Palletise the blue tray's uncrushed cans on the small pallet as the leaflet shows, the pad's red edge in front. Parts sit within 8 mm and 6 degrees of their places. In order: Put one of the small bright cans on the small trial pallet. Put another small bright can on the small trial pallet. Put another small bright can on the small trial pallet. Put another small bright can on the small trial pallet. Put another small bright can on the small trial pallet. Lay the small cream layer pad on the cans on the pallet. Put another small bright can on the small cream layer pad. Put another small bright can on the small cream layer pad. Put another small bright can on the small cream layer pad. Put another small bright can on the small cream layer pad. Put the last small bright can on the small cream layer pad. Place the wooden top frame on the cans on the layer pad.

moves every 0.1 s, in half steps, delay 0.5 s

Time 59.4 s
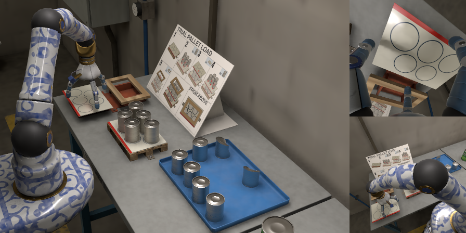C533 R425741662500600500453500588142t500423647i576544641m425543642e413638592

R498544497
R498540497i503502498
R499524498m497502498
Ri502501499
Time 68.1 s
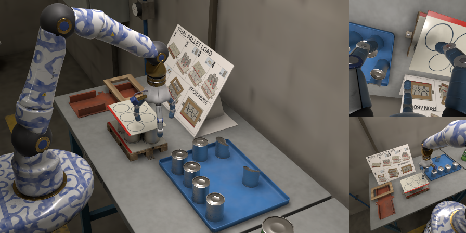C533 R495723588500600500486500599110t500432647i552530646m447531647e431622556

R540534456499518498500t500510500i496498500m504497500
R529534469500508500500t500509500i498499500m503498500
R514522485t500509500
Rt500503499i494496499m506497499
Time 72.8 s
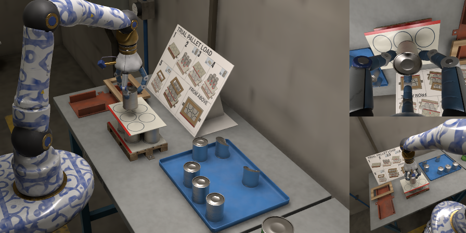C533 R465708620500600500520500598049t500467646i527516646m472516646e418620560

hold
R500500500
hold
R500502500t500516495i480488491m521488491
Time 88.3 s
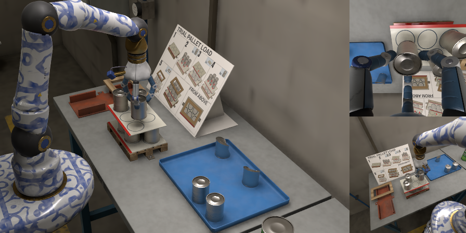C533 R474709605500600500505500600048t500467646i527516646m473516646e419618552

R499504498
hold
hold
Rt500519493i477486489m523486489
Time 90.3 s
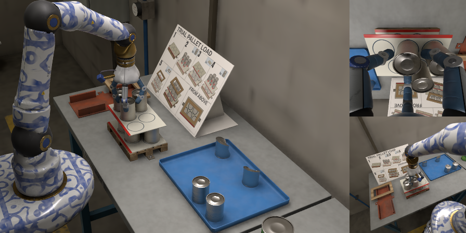C533 R467716612500600500504500600058t500463646i532518646m468519646e419619555

R567514418
R567518415
R568520417e517504503
R568522417
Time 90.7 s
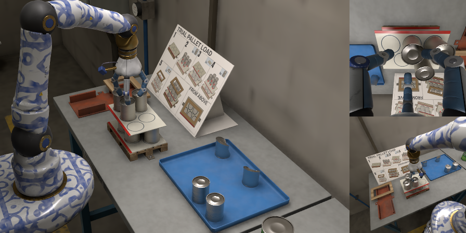C533 R471707607500600500504500600061t500462646i533519646m467520646e419618550

R568522417
R568520417
R568520417
R567522418
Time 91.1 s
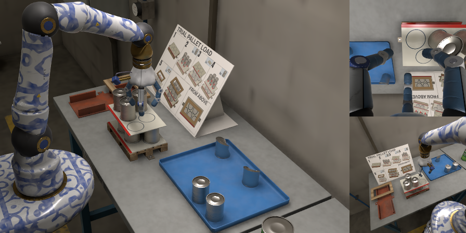C533 R485710589500600500504500600063t500461647i534520647m466520646e422618549

R568522417
R569522414
R567524418
R567528418
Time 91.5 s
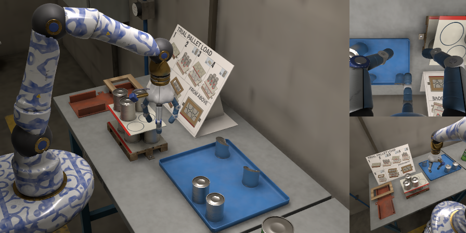C533 R500715571499600500504500600063t500461647i534520647m466520646e430621550

R563538423502500499500
R555550433
R538556453
R521552475e532524504
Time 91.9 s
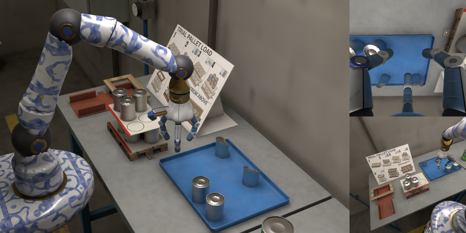C533 R514720554499600500504500600063t500461647i534520647m466520646e442625550

R509530491
R502510499
R498500501499500498500
R498500501
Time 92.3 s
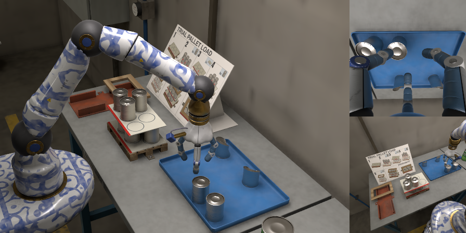C533 R527729538499600501504499600063t500461647i534520647m466520646e455633547

R500502500t500497500i502501500m497501501
R500516497
R499530496
R500538497
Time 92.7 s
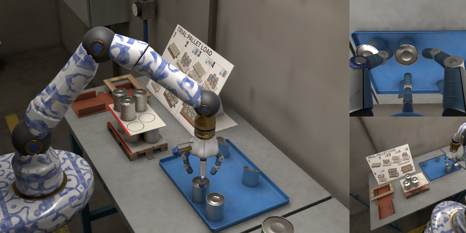C533 R529734536500600500504500600063t500461647i534520647m466520646e457634548

R499534498
R499520498
hold
hold
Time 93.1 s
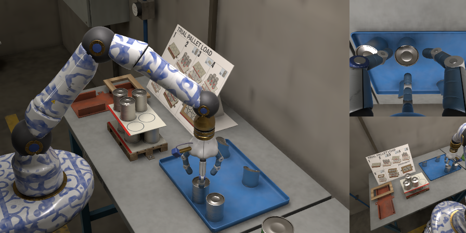C533 R529736536500600500504500600067t500458647i535521647m464520647e459635548

hold
Rt500506500i495497500m506497500
Rt500511500m509495500
Rt500507500m505497500
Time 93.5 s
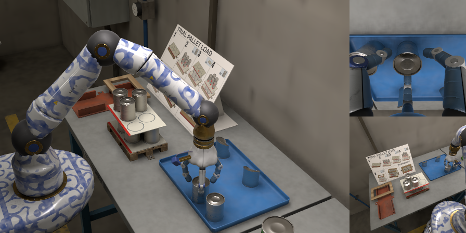C533 R528742535500600500504500600067t500458647i536521647m464521647e460637548

Rt500506500i495497500m505497500
Rt500501500i498499500m502499500
Rt500511497i488493496m514492495
Rt500520492i477487489m525486488
Rt500523491i474485487m528484486
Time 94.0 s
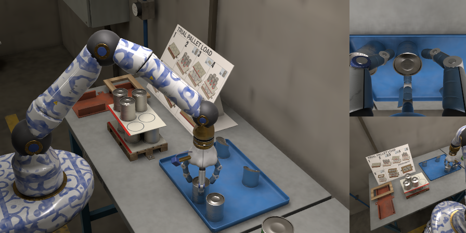C533 R528742535500600500504500600055t500466647i532518647m470517647e460637548

R500484500t500520493i477487490m524485489
R500458500t500518494i478487491m523486490
R500430500i479488491m522486490
R500408500t500517494i480488492m521487491
R496404508
R486412525t500516494i481489492
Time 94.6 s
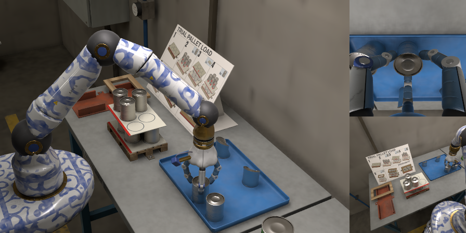C533 R528742535500600500504500600049t500468646i528517646m472517646e460637548

R474430546
R460446568
R452466584
R446480593
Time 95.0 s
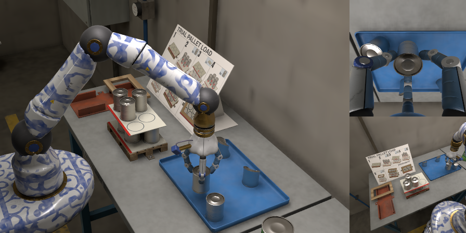C533 R528726535500600500504500600049t500468646i529517646m472517646e453631547

R444488594e455484520
R443490592
R444492594
R446492593
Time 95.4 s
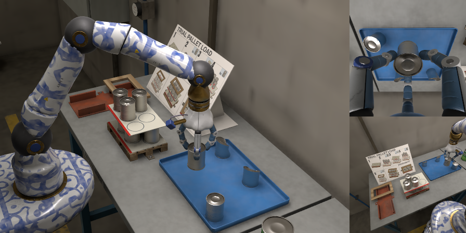C533 R522713547500600500504500600049t500468646i529517646m472517646e443625549

R446492593
R446490593
R444490594
R446492593
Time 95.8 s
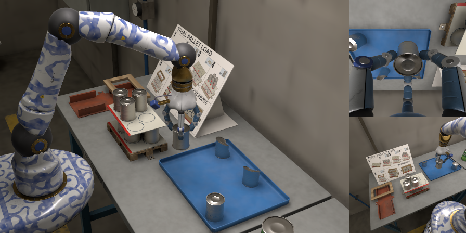C533 R510710567501600500504500600049t500468646i529517646m472517646e433622552

R446496590500500500500
R448504589
R456518573
R469534549
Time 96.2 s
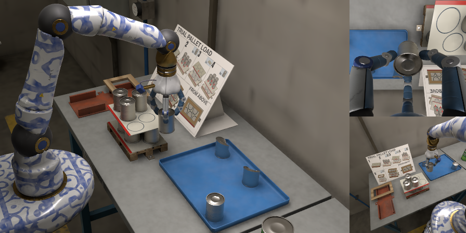C533 R498709587500600500504500600049t500468646i529517646m472517646e428621554

R483538527
R493532510
R500520503
R502508499t500517494i480489492m520486491
